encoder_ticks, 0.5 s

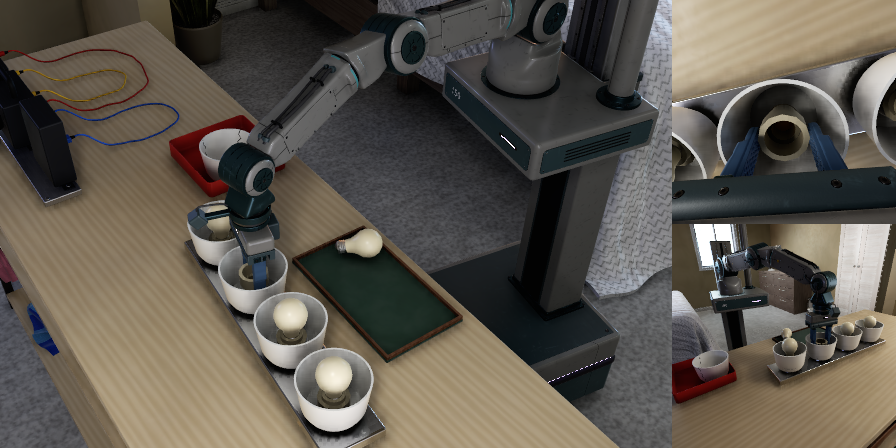R joints -14 77 15 35 -15 69 -154, 746 222 84, 1 0 -100, -5 -100 0, 51. Torso joints 592. Camera 1050 1221 1087, -32 -69 -65, -91 42 0
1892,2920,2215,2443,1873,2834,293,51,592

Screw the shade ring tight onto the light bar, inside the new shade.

1898,2928,2238,2432,1851,2841,140,46,592
